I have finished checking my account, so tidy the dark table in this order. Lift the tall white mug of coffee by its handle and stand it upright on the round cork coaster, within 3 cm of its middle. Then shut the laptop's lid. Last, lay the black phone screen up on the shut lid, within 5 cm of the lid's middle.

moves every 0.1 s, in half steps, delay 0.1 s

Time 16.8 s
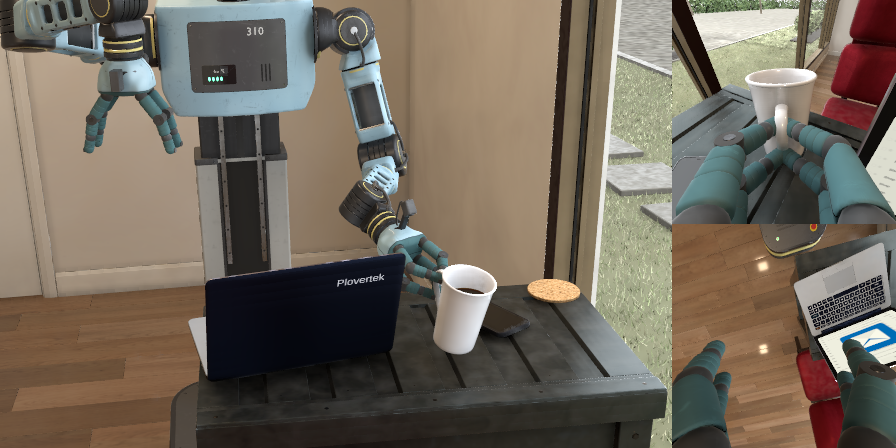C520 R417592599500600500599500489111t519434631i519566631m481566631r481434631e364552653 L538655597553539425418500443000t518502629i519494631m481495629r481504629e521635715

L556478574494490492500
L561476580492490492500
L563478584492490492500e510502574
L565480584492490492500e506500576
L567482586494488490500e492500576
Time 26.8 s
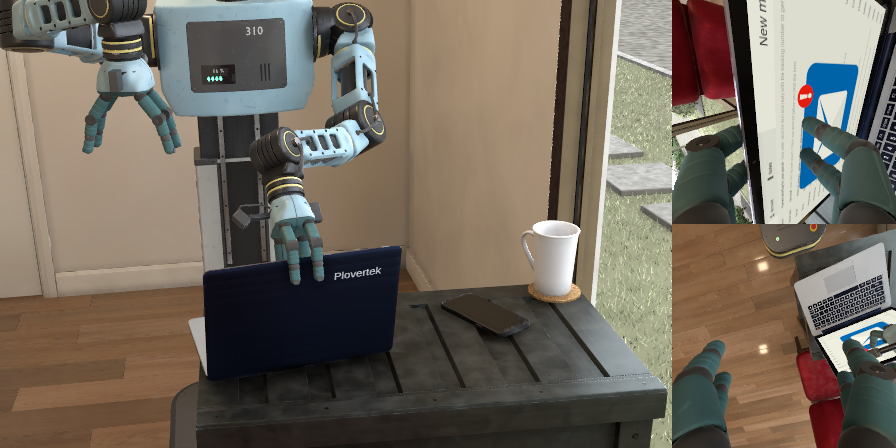C520 R417592599500600500599500489111t519434631i519566631m481566631r481434631e364552653 L484640572520573435479568570033t519525630i519475630m481475630r481525630e508610676

L486502558462500489500t500494498i500511497m500510497r500489497
L486506558460500489500t500495499i500509498m500508498r500491498
L486508558460500487500t500497500i500507499m500506499r500493499
L486512558460500487500i500506499m500506499r500494499
L486514556460500489500t500498500i500506499m500506499
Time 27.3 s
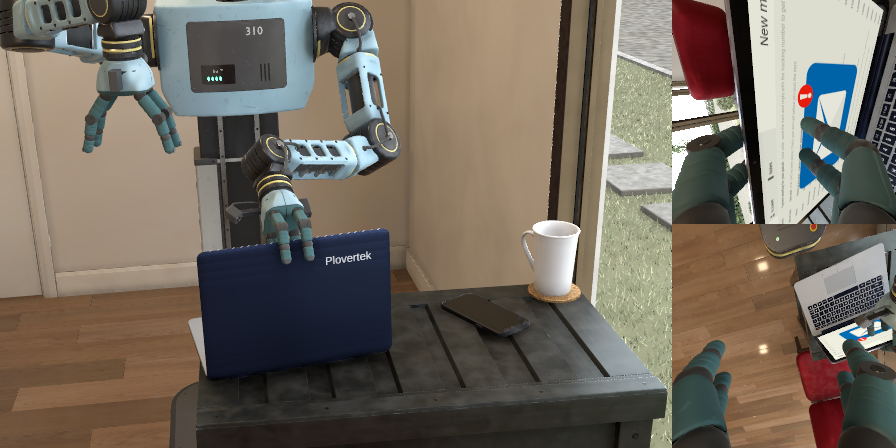C520 R417592599500600500599500489111t519434631i519566631m481566631r481434631e364552653 L480639583525553419485585551032t519524630i519476630m481476630r481524630e515621687

L486516556460500489500m500506499r500495499
L488518554460500489500i500506499m500506499
L488520552462500489500t500498500m500506499r500496499
L489520544468500491500
L493518536474500493500
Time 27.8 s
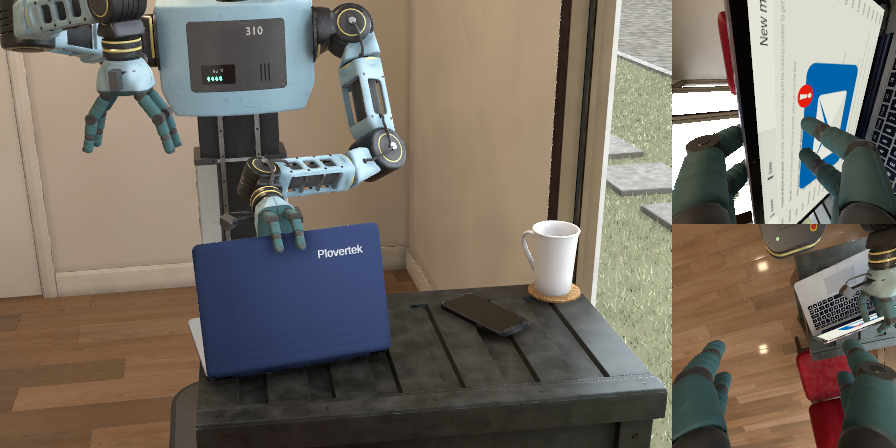C520 R417592599500600500599500489111t519434631i519566631m481566631r481434631e364552653 L477641594528528408492596527033t519524630i519474631m481475631r481524630e518628697

L497512524482500495500
L500508512488500496500
L502504506
Lt500499500m500506499
hold
